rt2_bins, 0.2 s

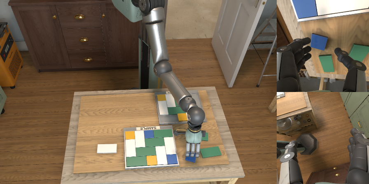R 317 -374 1332, 40 46 -80, 74 -67 -1, 126, tips 0 -75 145, 23 74 147, 0 74 147, -23 74 147. L 195 808 906, 4 15 -99, -64 -75 -14, 58, tips 0 39 145, 23 -38 146, 0 -37 146, -23 -38 147. Base. Camera 768 1213 2063, -36 -56 -75, -84 54 0

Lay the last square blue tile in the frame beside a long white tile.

0 128 129 128 128 128 128 0 128 128 128 128 128 128 128 128 128 128 128 128 136 138 119 108 133 106 138 128 128 128 128 128 128 128 128 128 128 128 128 128 128 128
